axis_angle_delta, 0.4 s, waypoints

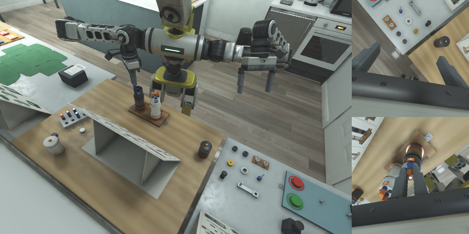R 294 -144 197, 10 7 -99, -79 -60 -12, 13. L 337 373 304, 45 16 -88, 34 -94 0, 110. Base. Camera 901 140 704, -65 -7 -75, -19 98 7

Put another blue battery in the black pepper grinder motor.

right position: 0.4 0.3 -1.5; rotation: -0.57 0.82 0.00 6.5; gripper: 0.8
